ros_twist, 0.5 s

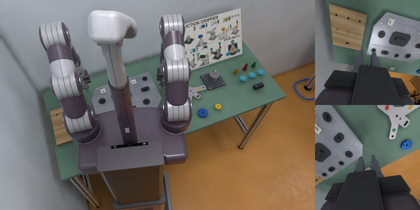R 370 -194 188, 0 1 -100, -18 -98 -1, 23. L 344 228 248, -1 0 -100, 30 -95 0, 23. Base. Camera -483 -50 1365, 53 -6 -85, -12 -99 0

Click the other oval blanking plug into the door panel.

right_twist: {linear: {x: -0.003, y: -0.003, z: 0.002}, angular: {x: -0.01, y: 0.00, z: 0.00}}
right_gripper: {position: 0.023}
left_twist: {linear: {x: -0.001, y: 0.003, z: 0.002}, angular: {x: 0.00, y: 0.00, z: -0.02}}
left_gripper: {position: 0.023}
cmd_vel: {linear: {x: 0.000, y: 0.000}, angular: {z: 0.000}}
